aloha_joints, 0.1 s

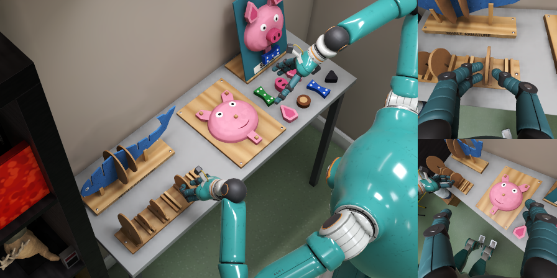R joints 15 126 37 133 -69 46 -39, 430 -154 285, 53 40 -75, 37 -90 -22, 126, tips 0 -75 146, 12 74 147, -12 74 147. L joints 56 60 -27 128 -142 80 -44, 561 194 86, 70 -15 -69, -26 -96 -5, 15, tips 0 16 145, 12 -15 146, -12 -16 147. Torso joints 400. Base. Camera 77 1021 1778, 25 -50 -83, -89 -46 0
[0.984, 1.053, -0.464, 2.231, -2.482, 1.396, -0.776, 0.12, 0.000, 0.016, 0.145, 0.012, -0.015, 0.146, -0.012, -0.016, 0.147, 0.268, 2.205, 0.648, 2.316, -1.207, 0.799, -0.681, 1.00, 0.000, -0.075, 0.146, 0.012, 0.074, 0.147, -0.012, 0.074, 0.147, 0.400, 0.000, 0.000, 0.000]

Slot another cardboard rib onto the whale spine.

[0.980, 1.050, -0.467, 2.231, -2.497, 1.389, -0.775, 0.12, 0.000, 0.016, 0.145, 0.012, -0.016, 0.147, -0.012, -0.016, 0.147, 0.268, 2.205, 0.648, 2.316, -1.208, 0.799, -0.681, 1.00, 0.000, -0.075, 0.146, 0.012, 0.074, 0.147, -0.012, 0.074, 0.147, 0.400, 0.000, 0.000, 0.000]
